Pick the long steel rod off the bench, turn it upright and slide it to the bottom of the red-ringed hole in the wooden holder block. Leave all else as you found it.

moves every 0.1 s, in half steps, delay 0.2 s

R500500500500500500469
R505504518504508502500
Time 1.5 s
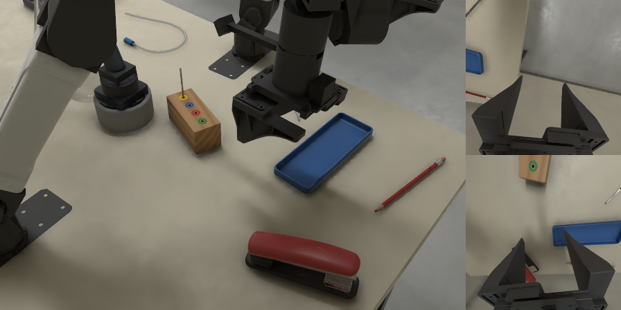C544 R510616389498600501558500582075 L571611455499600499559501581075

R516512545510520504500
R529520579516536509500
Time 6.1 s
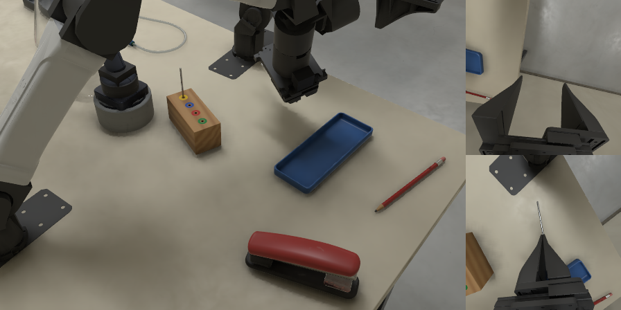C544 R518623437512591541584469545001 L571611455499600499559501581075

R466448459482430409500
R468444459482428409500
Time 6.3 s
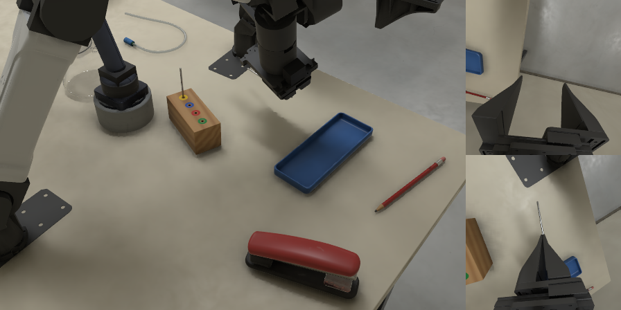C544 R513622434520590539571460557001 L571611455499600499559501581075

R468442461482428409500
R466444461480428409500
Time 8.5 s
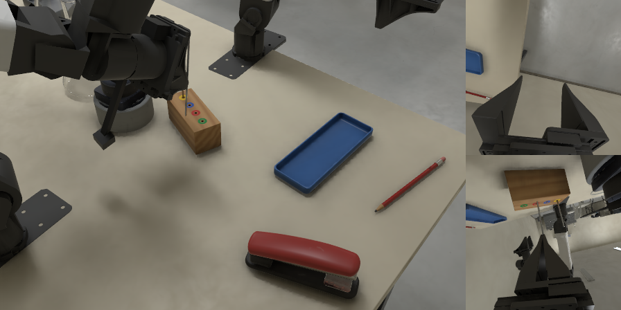C544 R483605409555540573420499560001 L571611455499600499559501581075

R500498498502498496500
hold
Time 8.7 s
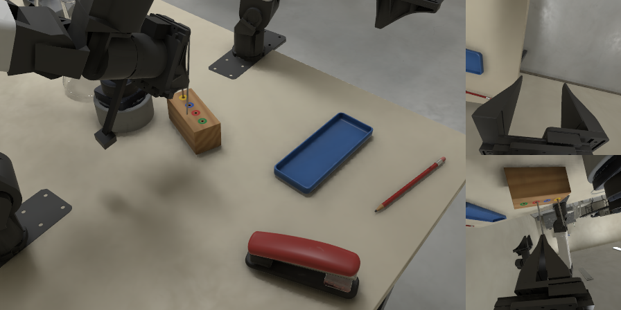C544 R483605409555539574420500560001 L571611455499600499559501581075

hold
R508498508500494492500
R513500517499488488500
R517500523499484484500
R517504525497482484500
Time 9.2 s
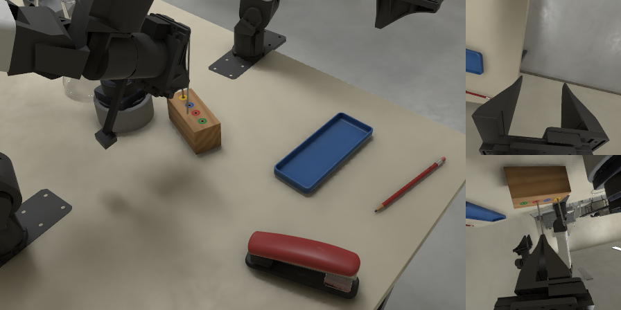C544 R483604409555539574420500560001 L571611455499600499559501581075

R515500521497484484500
R509494516
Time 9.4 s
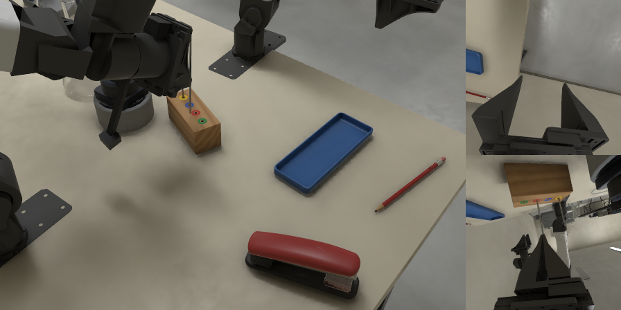C544 R484605410555538574419502559001 L571611455499600499559501581075

R507490512501490488500
hold
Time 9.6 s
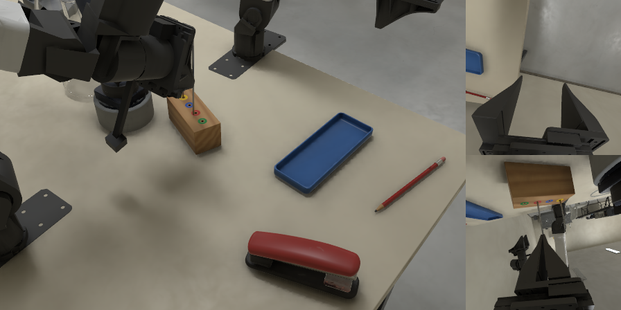C544 R485606411553538576417505556001 L571611455499600499559501581075

hold
hold
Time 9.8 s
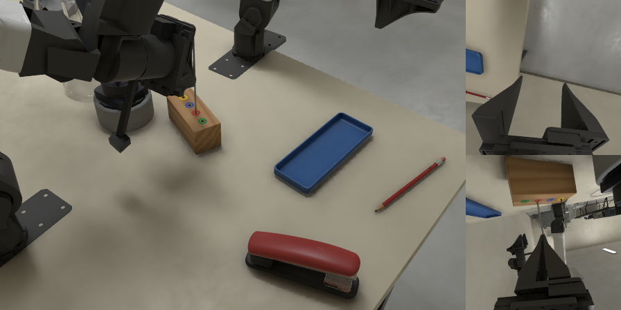C544 R486605411553537576416507554001 L571611455499600499559501581075

hold
hold
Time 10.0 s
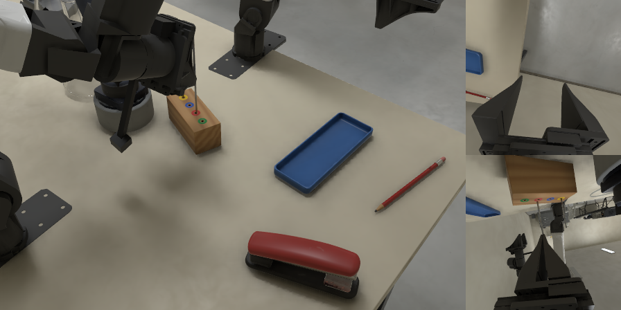C544 R486605411552537577416507554001 L571611455499600499559501581075

R500492508504496496500
R498490510
hold
R498490510504496498500
R498492508504496498500
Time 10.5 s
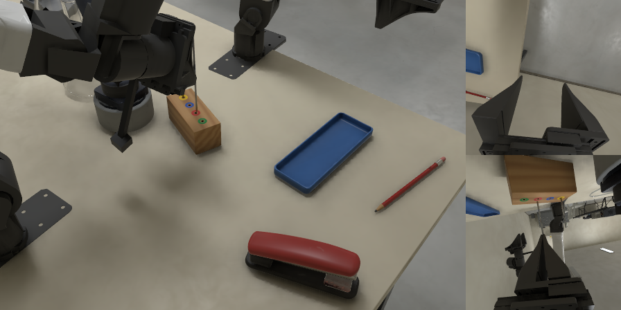C544 R486605412552536577416508553001 L571611455499600499559501581075

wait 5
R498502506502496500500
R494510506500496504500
